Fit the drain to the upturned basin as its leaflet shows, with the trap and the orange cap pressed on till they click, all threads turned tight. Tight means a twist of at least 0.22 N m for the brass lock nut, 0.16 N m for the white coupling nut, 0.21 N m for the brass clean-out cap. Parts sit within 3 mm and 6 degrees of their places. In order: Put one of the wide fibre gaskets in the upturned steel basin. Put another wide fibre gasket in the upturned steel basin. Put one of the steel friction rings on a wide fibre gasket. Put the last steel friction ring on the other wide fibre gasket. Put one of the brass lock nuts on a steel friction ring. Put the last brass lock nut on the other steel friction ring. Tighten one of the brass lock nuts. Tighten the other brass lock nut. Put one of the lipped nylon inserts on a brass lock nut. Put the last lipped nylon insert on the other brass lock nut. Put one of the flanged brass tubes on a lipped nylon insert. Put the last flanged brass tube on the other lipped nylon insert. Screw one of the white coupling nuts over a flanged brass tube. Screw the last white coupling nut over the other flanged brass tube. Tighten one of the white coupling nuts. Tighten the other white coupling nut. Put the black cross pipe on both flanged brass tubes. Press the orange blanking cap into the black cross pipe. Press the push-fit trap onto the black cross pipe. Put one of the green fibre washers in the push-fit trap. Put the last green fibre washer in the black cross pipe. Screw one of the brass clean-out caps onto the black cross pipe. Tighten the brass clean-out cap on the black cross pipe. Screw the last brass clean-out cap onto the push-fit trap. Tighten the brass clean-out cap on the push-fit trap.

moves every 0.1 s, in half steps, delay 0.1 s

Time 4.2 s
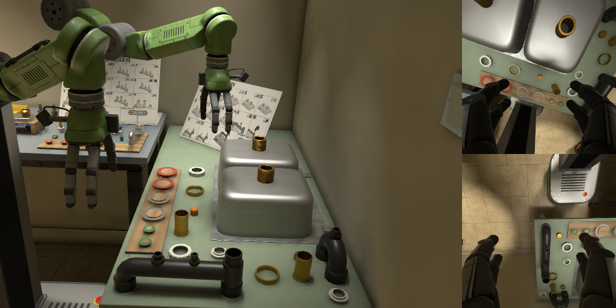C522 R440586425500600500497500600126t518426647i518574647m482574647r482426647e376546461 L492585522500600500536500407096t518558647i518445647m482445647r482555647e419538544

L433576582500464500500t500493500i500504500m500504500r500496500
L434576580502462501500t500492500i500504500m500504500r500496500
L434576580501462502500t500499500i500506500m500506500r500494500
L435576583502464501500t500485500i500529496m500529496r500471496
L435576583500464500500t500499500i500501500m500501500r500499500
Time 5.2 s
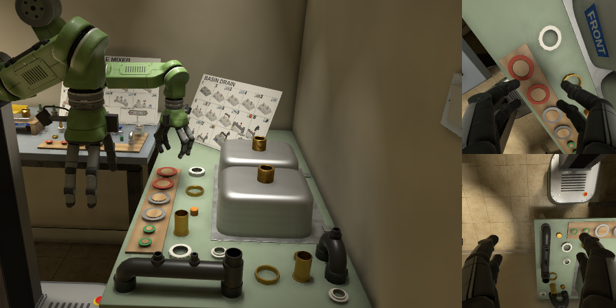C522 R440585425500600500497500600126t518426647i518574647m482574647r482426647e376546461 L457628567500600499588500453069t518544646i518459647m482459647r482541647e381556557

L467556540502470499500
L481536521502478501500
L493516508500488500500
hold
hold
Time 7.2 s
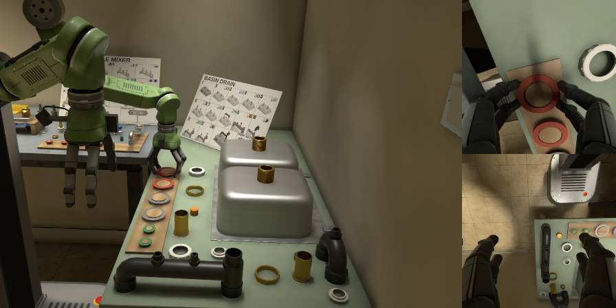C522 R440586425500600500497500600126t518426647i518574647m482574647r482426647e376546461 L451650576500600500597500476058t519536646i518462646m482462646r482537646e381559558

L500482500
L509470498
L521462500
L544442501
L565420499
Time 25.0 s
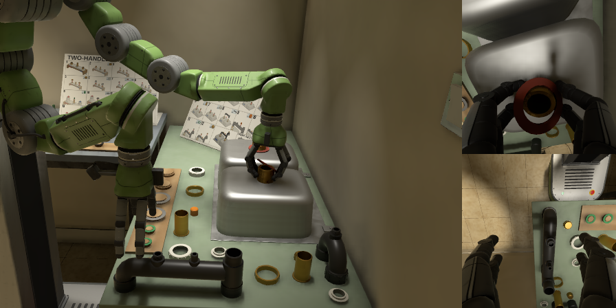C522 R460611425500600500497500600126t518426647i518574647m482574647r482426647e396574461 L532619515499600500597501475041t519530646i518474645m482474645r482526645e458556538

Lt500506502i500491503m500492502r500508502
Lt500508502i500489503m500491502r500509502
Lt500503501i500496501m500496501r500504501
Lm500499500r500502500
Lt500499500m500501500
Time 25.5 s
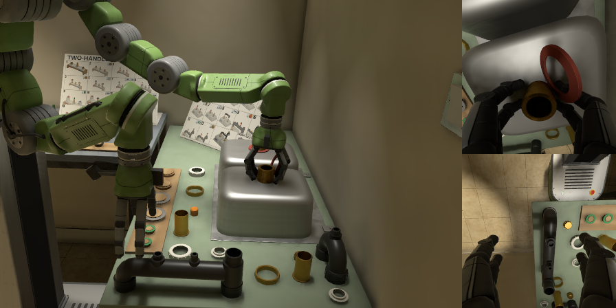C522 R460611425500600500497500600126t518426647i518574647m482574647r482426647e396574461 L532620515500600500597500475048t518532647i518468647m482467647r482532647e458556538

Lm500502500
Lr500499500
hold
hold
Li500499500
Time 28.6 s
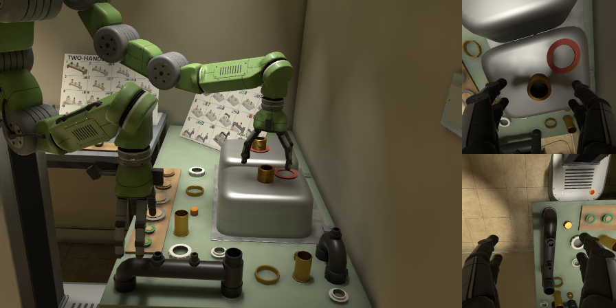C522 R460611425500600500497500600126t518426647i518574647m482574647r482426647e396574461 L532608515500600500597500475117t518567649i518434649m482433649r482566649e458553538

hold
Lt500503499
hold
Lt500495500i500503500m500503500r500497500
L501496511500504500500t500487500i500509500m500508500r500491500
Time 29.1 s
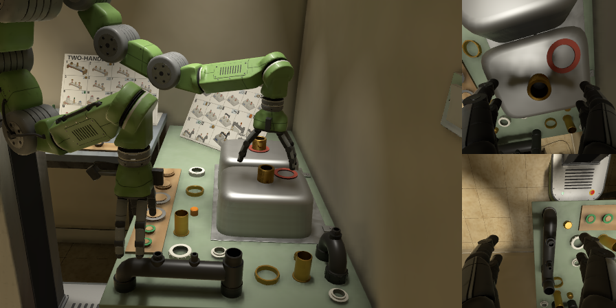C522 R460611425500600500497500600126t518426647i518574647m482574647r482426647e396574461 L532608515500600500597500475126t518574646i518426647m482426647r482574646e458553538

L506496523500508500500i500512500m500512500r500488500
L513496540500510500500t500490500i500511500m500511500r500488500
L518496549500512500500t500494500i500511500m500511500r500489500
L516498544500512500500t500495500i500511500m500511500r500489500
L510500530501508498500t500496500i500511500m500511500r500488500
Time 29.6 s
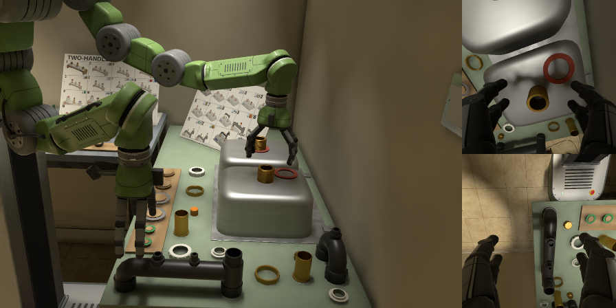C522 R460611425500600500497500600126t518426647i518574647m482574647r482426647e396574461 L535608523499600500594500466100t518558647i518442647m482442647r482558647e460552541

L504500516501504498500t500495500i500511500m500511500r500489500
Lt500493500i500511497m500511497r500488496
Lt500492500i500510494m500510494r500495499
Lt500492500i500505496m500505496r500495495
Lt500491497i500502497m500502497
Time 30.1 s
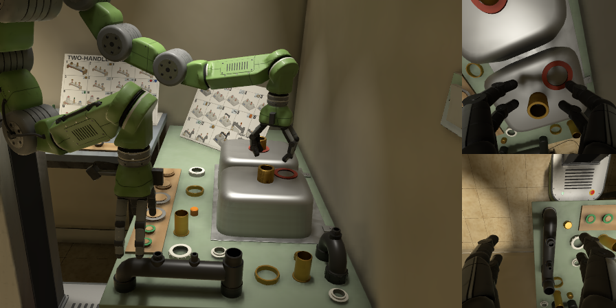C522 R460611425500600500497500600126t518426647i518574647m482574647r482426647e396574461 L536608526500600500593500464073t518549647i518459643m482459643r482543645e461552543

Lt500498498i500502499m500502499r500497499 B507500500
Lt500499500i500507498m500508498r500492498 B518500500
Lt500497496i500500499m500500499r500500499 B527500500
Lt500495500i500503500m500503500r500496499 B527500500
Lt500498499i500496501m500496501r500504500 B518500500
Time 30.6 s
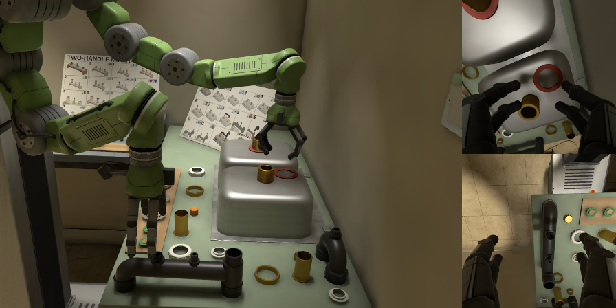C522 R467611425500600500497500600126t518426647i518574647m482574647r482426647e403574461 L544607526501600500593500464062t518542644i518463641m482463641r482537641e468551543

Lt500499498
Lt500500497i500497500m500497500
hold
hold
hold
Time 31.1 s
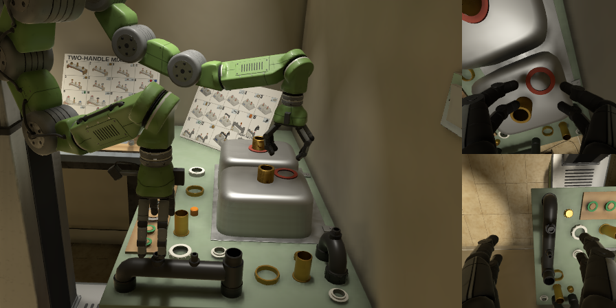C522 R469611425500600500497500600126t518426647i518574647m482574647r482426647e407574461 L546607526501600500593499464064t518540641i518460641m482460641r482540641e472552543

L510506501499500502500
hold
hold
hold
L493496502
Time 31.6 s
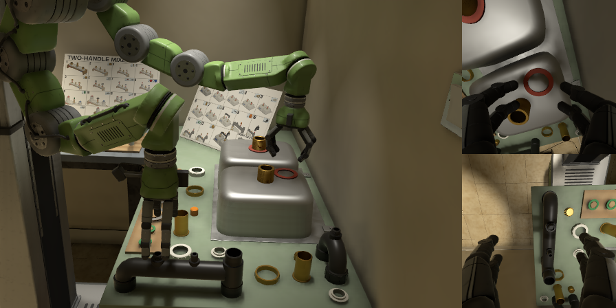C522 R471612425499600500497500600126t518426647i518574647m482574647r482426647e407574461 L548608526500600500593500464064t518540641i518460641m482460641r482540641e472551543

R498498501 L496504501
L496518499
L496528499
L498530499
L498522501
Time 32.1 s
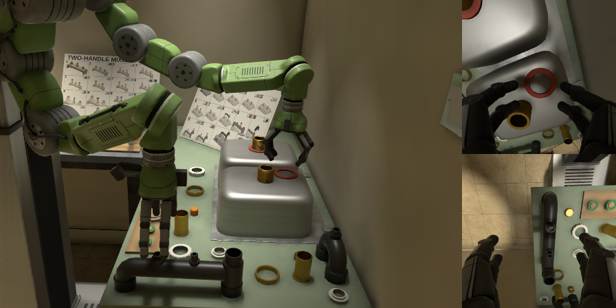C522 R471611425500600500497500600126t518426647i518574647m482574647r482426647e407574461 L547612526500600500593500464064t518540641i518460641m482460641r482540641e472553543

L496510501
hold
hold
hold
hold
hold
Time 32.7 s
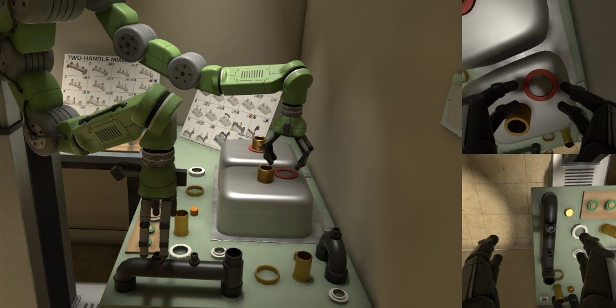C522 R471611425500600500497500600126t518426647i518574647m482574647r482426647e407574461 L547615526500600500593500464064t518540641i518460641m482460641r482540641e471554543

L501506502
L503514503
L501524502
L500530500
L500526500
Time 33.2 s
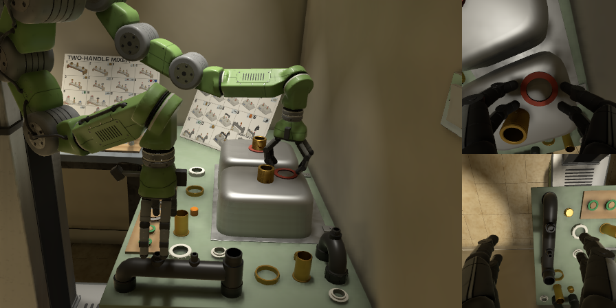C522 R471611425500600500497500600126t518426647i518574647m482574647r482426647e407574461 L548619526500600500593500464064t518540641i518460641m482460641r482540641e472554543

L498516501
hold
L498502501t500498498i500503497m500503497r500498497
L498504501t500497500i500504500m500504500r500496500
L498506501t500494499i500509499m500509499r500491499
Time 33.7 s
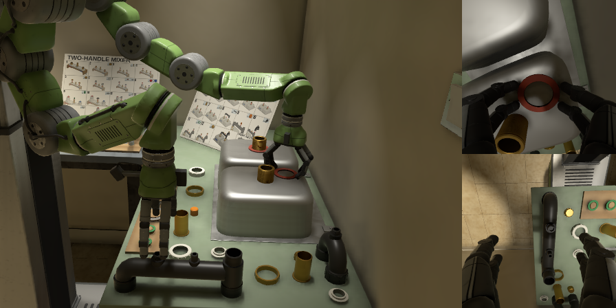C522 R471611425500600500497500600126t518426647i518574647m482574647r482426647e407574461 L548622526500600500593500464061t518539640i518461640m482461640r482539640e473554543

L498508501t500491498i500512498m500512498r500487498
L498512501t500491497i500513497m500513497r500487497
L498512501t500498499i500504499m500505499r500496499
Li500503500m500503500
Li500503500m500504500
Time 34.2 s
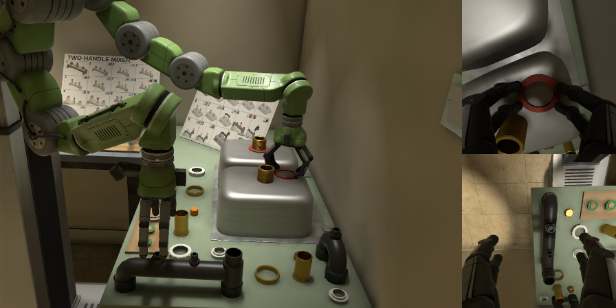C522 R470611425500600500497500600126t518426647i518574647m482574647r482426647e407574461 L548622526501600500593500464051t518533638i518466639m482466639r482534639e473554543

hold
Lm500503500r500497500
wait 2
L495504503
L495494503
L496482501t500498498i500504497m500505497r500495497
L496466499t500497498i500505497m500506497r500494497
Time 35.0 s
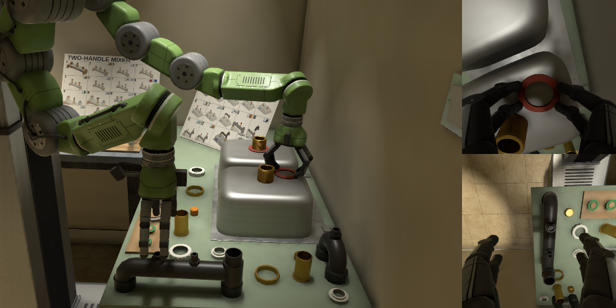C522 R471611425500600500497500600126t518426647i518574647m482574647r482426647e407574461 L548622526500600500593500464051t518534639i518466639m482466639r482534640e473554543

L489442497t500496498i500507497m500507497r500492497
L478430489500498500500i500508498m500508498r500491497
L460440473t500494498i500509498m500509498r500490497
L441462461500498500500i500510498m500510498r500489497
L436484456t500493498i500511497m500511497r500488497
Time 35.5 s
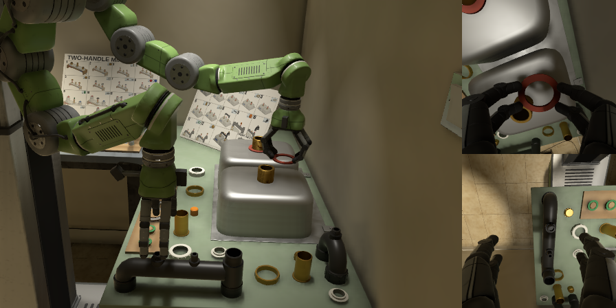C522 R471611425500600500497500600126t518426647i518574647m482574647r482426647e407574461 L544608523501600500593499464052t518534638i518466638m482466638r482535638e469555542

L441500459499498502500
L460514473
L481520488
L494514498
L498504501
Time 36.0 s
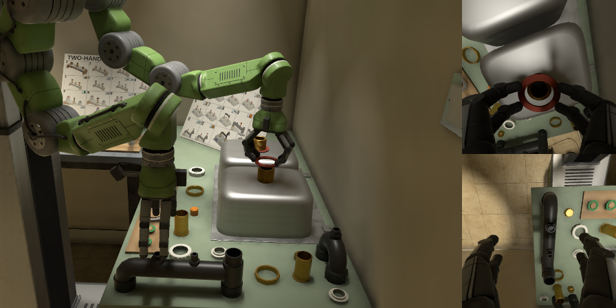C522 R471611425500600500497500600126t518426647i518574647m482574647r482426647e407574461 L531609515501600500594499466052t518534638i518466638m482466638r482534638e459561540

hold
hold
hold
L498506501
L500512500
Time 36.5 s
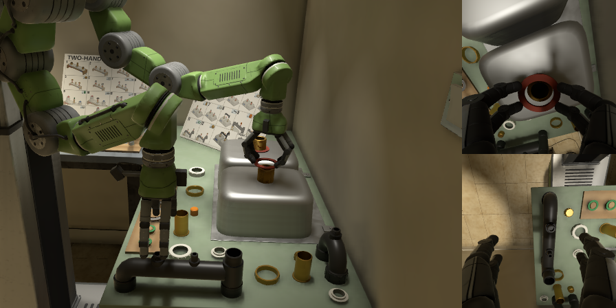C522 R471611425500600500497500600126t518426647i518574647m482574647r482426647e407574461 L531610515500600500594500466052t518534638i518466638m482466638r482534638e459561540

L500512500
L498514501
L498520501
L499526502
L498530501
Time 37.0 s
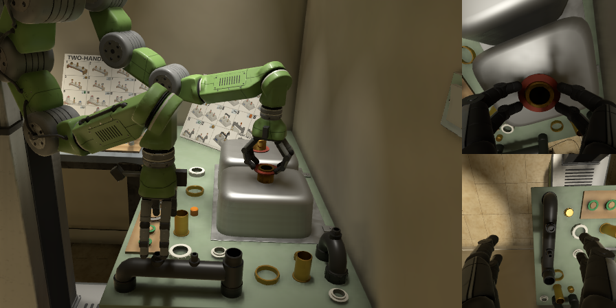C522 R471611425500600500497500600126t518426647i518574647m482574647r482426647e407574461 L531615514500600500594500466052t518534638i518466638m482466638r482534638e459562540

L498532501
L498526501
L498516501
L499506502
L498502501
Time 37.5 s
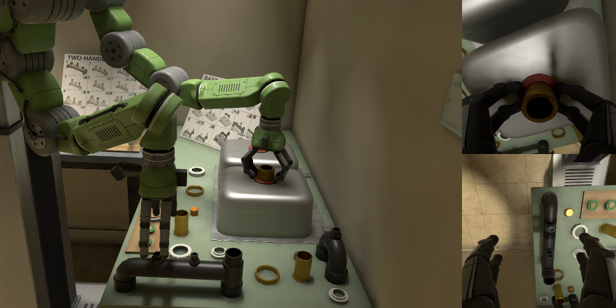C522 R471611425500600500497500600126t518426647i518574647m482574647r482426647e407574461 L531622514500600500594500466052t518534638i518466638m482466638r482534638e458564540

hold
hold
L499494502t500494499i500509498m500508498r500491498
L499490502t500498499i500503499m500503499r500497499
L498492501t500501501i500500501m500500501r500500501
L498494501t500501501i500499502m500499502r500502502
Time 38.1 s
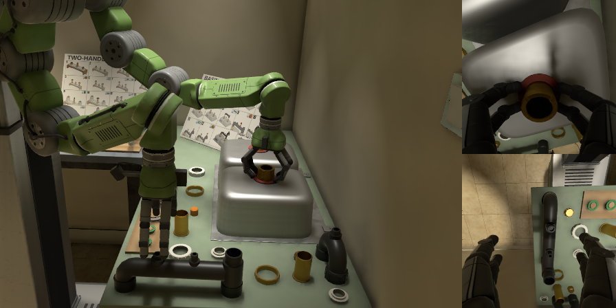C522 R471611425500600500497500600126t518426647i518574647m482574647r482426647e407574461 L532621515500600500594500466052t518534638i518466638m482466638r482534638e459564540

Lt500502503i500497504m500497504r500502504
Lt500503505i500496504m500496504r500504504
Lt500504504i500496503m500496503
Lt500503502i500497501m500497501r500503501
L498496501t500501498i500500496m500500496r500499496
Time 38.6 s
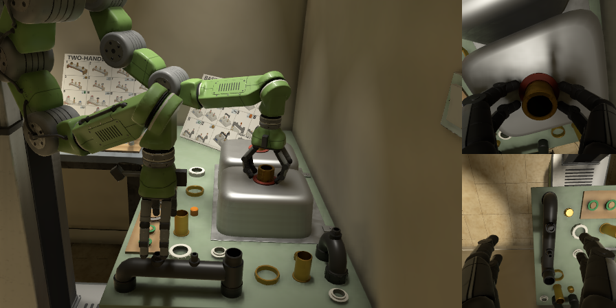C522 R471611425500600500497500600126t518426647i518574647m482574647r482426647e407574461 L531620515500600500594500466061t518538643i518462643m482461643r482539643e458564540

L498482501t500497494i500501497m500501497r500499497
L498466501t500495495i500504500m500504500r500496500
L492456500t500500498i500501498m500501498r500500498
L478456497t500499500i500501500m500501500r500499500
L444470493t500499503i500506498m500506498r500494498
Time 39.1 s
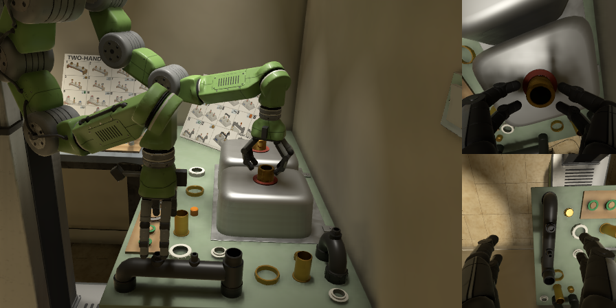C522 R471611425500600500497500600126t518426647i518574647m482574647r482426647e407574461 L530613514501600500594499466056t518536638i518464640m482464640r482536640e458563540

L407488489t500501500i500500497m500500497r500500497
L383506485t500500499i500499500m500499500r500501500
L371520484501502502500t500497498i500502499m500503499r500497499
L369532485501502502500t500500497i500498498m500499498r500501498
L371542484t500499500i500502499m500502499r500498499
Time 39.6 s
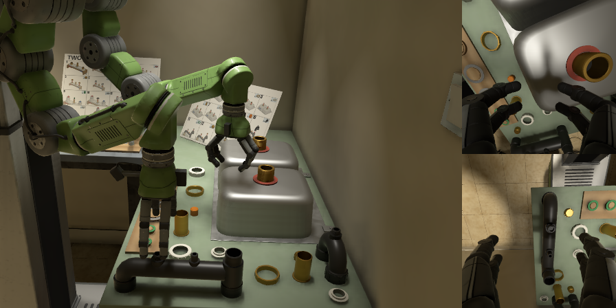C522 R471611425500600500497500600126t518426647i518574647m482574647r482426647e407574461 L503613511501600500594499465052t518534638i518466638m482466638r482534638e438570543

L376550483t500496499i500507498m500506498r500494498
L375556485t500501499i500498499m500498499r500502499
L379564486499502502500i500497499
L383568485
L395572487
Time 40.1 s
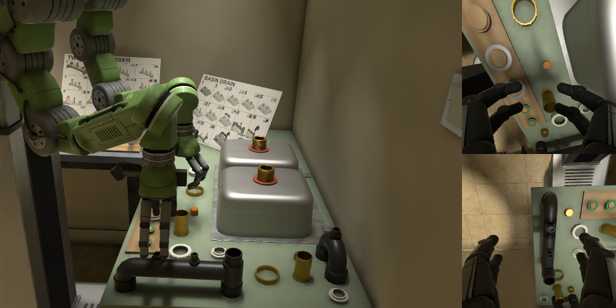C522 R471611425500600500497500600126t518426647i518574647m482574647r482426647e407574461 L469628507501600500593499464053t518535636i518465636m482466636r482534636e413580554

L411570490
L439556494
L468538496
L488520498
hold
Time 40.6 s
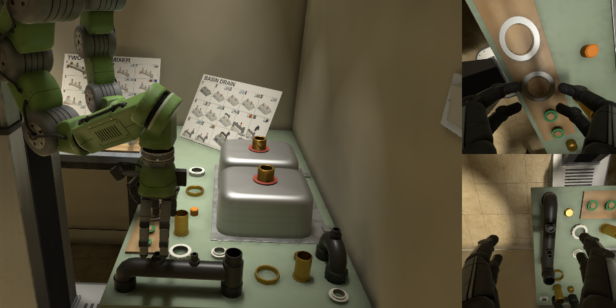C522 R471611425500600500497500600126t518426647i518574647m482574647r482426647e407574461 L452643505501600500593500464056t518536636i518464636m482464636r482536636e403583564

hold
hold
hold
L499500502500502500500
hold
L498508499
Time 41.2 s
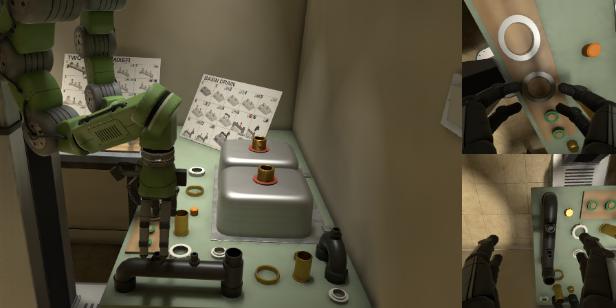C522 R471611425500600500497500600126t518426647i518574647m482574647r482426647e407574461 L452643505500600500593500463056t518536636i518464636m482464636r482536636e403583564

L498520499
L498532499
L498538499
L500530500
L499518502
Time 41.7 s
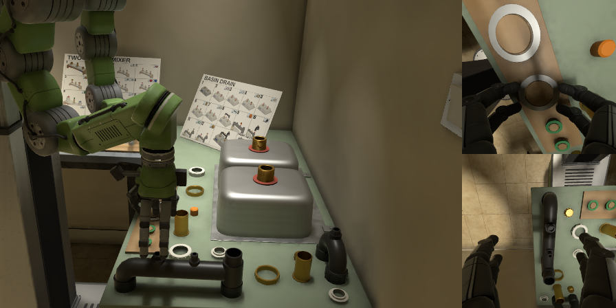C522 R471611425500600500497500600126t518426647i518574647m482574647r482426647e407574461 L452650505500600500593500463056t518536636i518464636m482464636r482536636e403584564

L499508502
hold
L498502501
Lt500498500i500503500m500502500r500497500
Lt500494498i500508498m500508498r500492498
Lt500491497i500513497m500513497r500487497
Lt500491497i500514496m500514496r500486496
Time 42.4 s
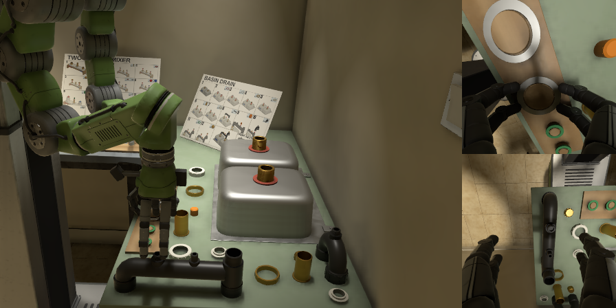C522 R471611425500600500497500600126t518426647i518574647m482574647r482426647e407574461 L452652505500600500593500463055t518535636i518464636m482465636r482536636e403584564

Lt500494498i500510498m500509498r500491498
Lt500498499i500505499m500504499r500496499
Lt500497499i500506499m500505499r500495499
Lt500496498i500507498m500507498r500493498
Lt500494497i500509497m500508497r500492497
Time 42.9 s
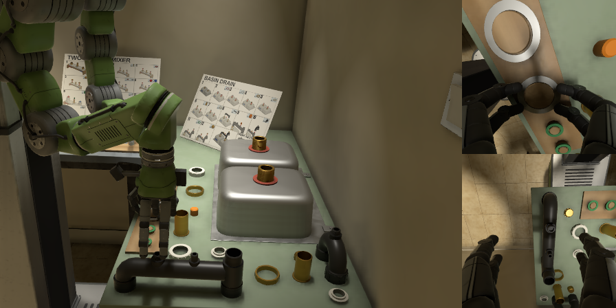C522 R471611425500600500497500600126t518426647i518574647m482574647r482426647e407574461 L452651505500600500593500463049t519533634i518468634m482468634r482532634e403584564

L499504502t500493497i500510496m500509496r500490496
L499496502
L501482502t500492497i500512496m500511496r500489496
L514462502
L532446504
L558432507
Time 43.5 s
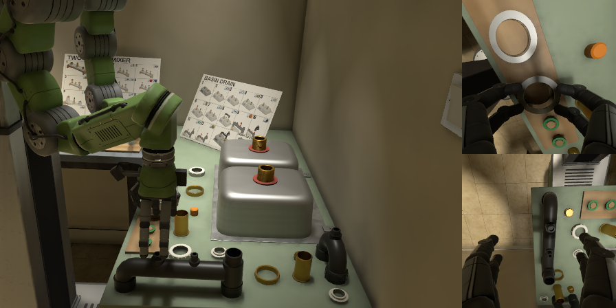C522 R471611425500600500497500600126t518426647i518574647m482574647r482426647e407574461 L454646505500600500593500463049t519533633i518468633m482468633r482532633e403584564

L583422510
L598422513
L606426515
L610432517502502499500
L610436517
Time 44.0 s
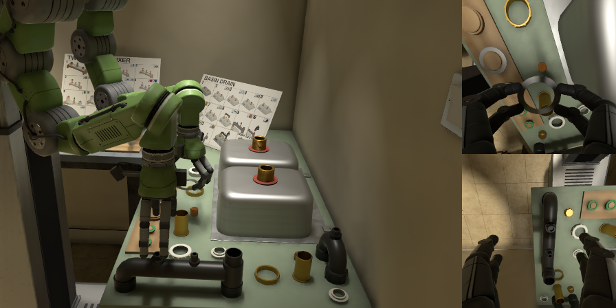C522 R471611425500600500497500600126t518426647i518574647m482574647r482426647e407574461 L479626508500600499593500463049t519533633i518468633m482468633r482532633e415580553

L612442515
L616448516
L618454517
L618462517
L612474517499502498500
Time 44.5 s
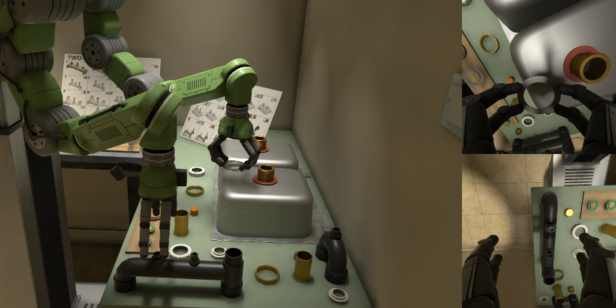C522 R471611425500600500497500600126t518426647i518574647m482574647r482426647e407574461 L511612512500600500593501462049t519533633i518468633m482468633r482532633e440570543

L600486516
L570500511
L538512505
L512512502
hold
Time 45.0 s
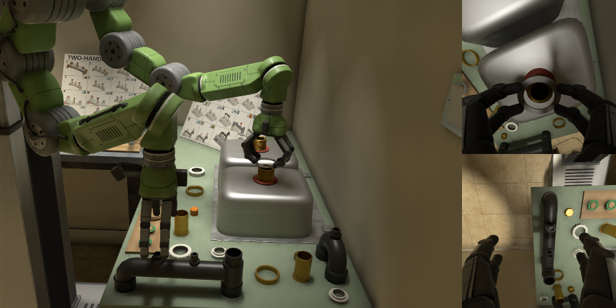C522 R471611425500600500497500600126t518426647i518574647m482574647r482426647e407574461 L531611515499600500592500461049t519533633i518468633m482469633r482532633e459561540

hold
hold
hold
hold
L498506499
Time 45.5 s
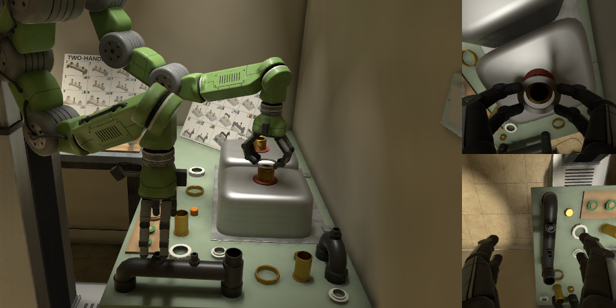C522 R471611425500600500497500600126t518426647i518574647m482574647r482426647e407574461 L532611515501600500592499462049t519533633i518468633m482468633r482532633e459562540

L498510499
L498512499
L498514501
L498518501
L499522502
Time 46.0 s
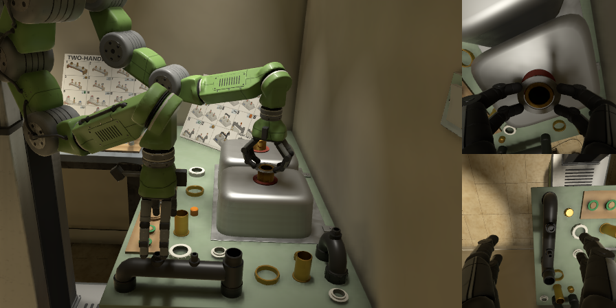C522 R471611425500600500497500600126t518426647i518574647m482574647r482426647e407574461 L531615514501600500592499462049t519533633i518468633m482469633r482532633e459563540

L499528502
L498532501
L498526501
L498514501
L498504501
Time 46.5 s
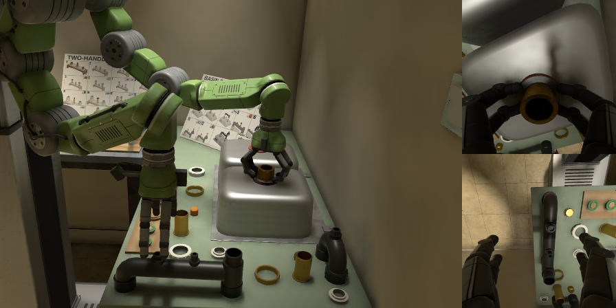C522 R471611425500600500497500600126t518426647i518574647m482574647r482426647e407574461 L532623514500600500592500461049t519533633i518468633m482468633r482532633e459565540

L498500501
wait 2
L499496502t500493498i500510497m500509497r500490497
L499492502t500498503i500504502m500503502r500497502
L498488501t500503507i500495507m500495507r500505507
L498490501t500507508i500492508m500492508r500508508
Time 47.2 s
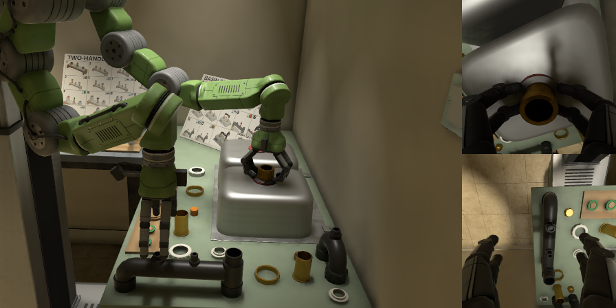C522 R471611425500600500497500600126t518426647i518574647m482574647r482426647e407574461 L532622514500600500592499462049t519533634i518468634m482468634r482532634e458565540

Lt499508505i500491506m500490507r500509506
L498496501i500495503m500495503r500505503
Lt500502500i500499500m500499500r500501500
hold
L498496501t500497497i500503496m500503496r500497496
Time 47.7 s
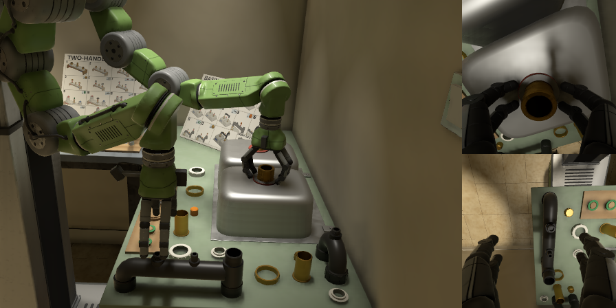C522 R471611425500600500497500600126t518426647i518574647m482574647r482426647e407574461 L532621514501600500592499462065t518540641i518459642m482459642r482541642e458564540

L498482499t500495496i500502500m500502500r500498500
L498466501t500493495i500507500m500506500r500494500
L491456502t500498497i500502498m500501498r500499498
L480454504t500500502i500506498m500505498r500494498
L447466511t500497502i500509497m500509497r500491497
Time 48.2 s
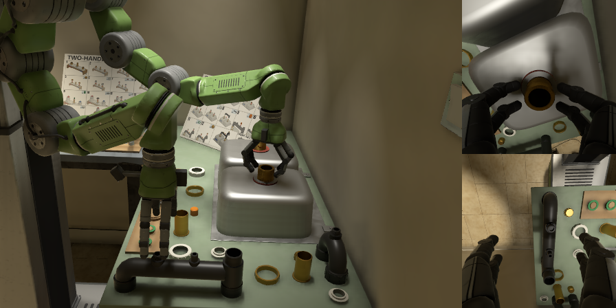C522 R471611425500600500497500600126t518426647i518574647m482574647r482426647e407574461 L531615514501600500592499462053t519534636i518465640m482464640r482536640e458563540

L409486516t500502501i500499497m500499497r500501497
L383506519t500501500i500497500m500498500r500502500
L370520521501498502500t500499499i500501499m500501499r500498499
L368532523t500501498i500497499m500497499r500503499
L370540521
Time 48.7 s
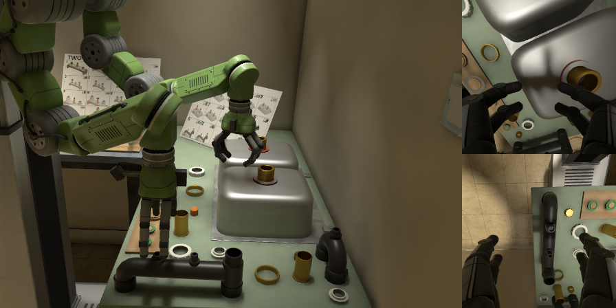C522 R471611425500600500497500600126t518426647i518574647m482574647r482426647e407574461 L507612519502600500593498462053t518535638i518466637m482466637r482534637e437571546

L372550522
L374558522
L378564522
L383568521499498502500
L394570518
